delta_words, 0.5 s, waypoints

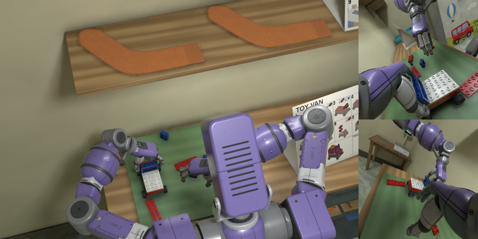R 62 1485 813, -10 99 3, -96 -11 24, 74, tips 15 2 124, 24 91 125, 6 91 125, -10 40 66. L -110 1499 883, 3 100 -6, -96 2 -28, 50, tips 15 -2 125, 15 -91 125, 6 -43 73, -10 -41 64. Base. Camera 2361, 0 81 59, 100 0 0

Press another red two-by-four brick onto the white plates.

R right 77 down 9 away 1 ccw 19 tipright 4 open 1t500500500i500500500m500500500r500500499 L left 9 up 40 away 31 tipaway 2 ccw 3 tipleft 1 close 1t500500500i500500500m500500501r500500501
